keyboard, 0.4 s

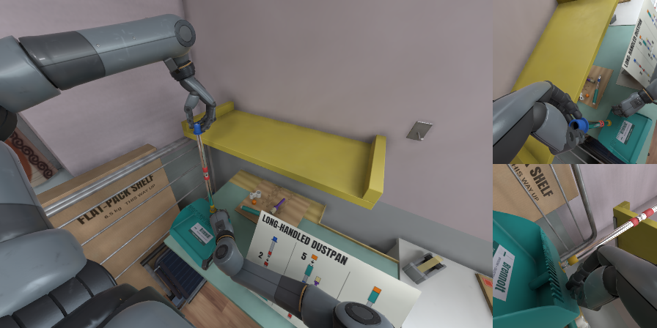R -105 638 431, 7 76 65, -44 -56 70, 0, tips 13 46 120, 24 52 125, 6 54 126, -13 47 121. L -151 232 493, -33 93 -14, -86 -36 -37, 18, tips 16 -31 123, 25 -65 125, 6 -67 125, -14 -59 120. Head 29 38. Camera 1556, 0 61 79, 100 0 0

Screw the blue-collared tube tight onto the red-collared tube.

L> s1 e47 x15
